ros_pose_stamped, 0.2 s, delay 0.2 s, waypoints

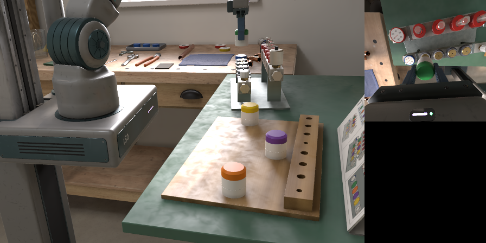R 392 506 182, 0 0 -100, 2 -100 0, 43. Base. Camera 484 -824 397, -21 91 -36, 98 21 -6
pose: {position: {x: 0.3925, y: 0.5061, z: 0.1815}, orientation: {x: -1.000, y: -0.009, z: -0.001, w: 0.001}}
gripper: {position: 0.0435}
base: {forward: 0.0000, left: 0.0000, turn_left: 0.000}

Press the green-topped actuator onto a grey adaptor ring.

pose: {position: {x: 0.3921, y: 0.5052, z: 0.1456}, orientation: {x: -1.000, y: -0.009, z: -0.001, w: 0.001}}
gripper: {position: 0.0335}
base: {forward: 0.0004, left: 0.0000, turn_left: 0.001}
